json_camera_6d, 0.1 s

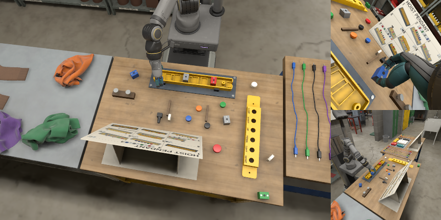R -25 -135 1062, 7 39 92, 1 92 -39, 30, tips 13 17 104, 20 60 105, 6 60 105. Base. Camera 1035, -7 -38 -92
{"arm": {"position": [-0.025, -0.135, 1.062], "rotation": [0.998, -0.035, -0.057, 0.011, 0.922, -0.387], "gripper": 0.030, "thumb": [0.013, 0.017, 0.104], "index": [0.020, 0.060, 0.105], "middle": [0.006, 0.060, 0.105]}, "base": [0.000, 0.000, 0.000]}

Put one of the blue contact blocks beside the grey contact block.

{"arm": {"position": [0.035, -0.173, 1.087], "rotation": [0.987, 0.102, -0.124, -0.141, 0.919, -0.367], "gripper": 0.016, "thumb": [0.015, 0.040, 0.097], "index": [0.019, 0.048, 0.102], "middle": [0.005, 0.048, 0.101]}, "base": [0.000, 0.000, 0.000]}
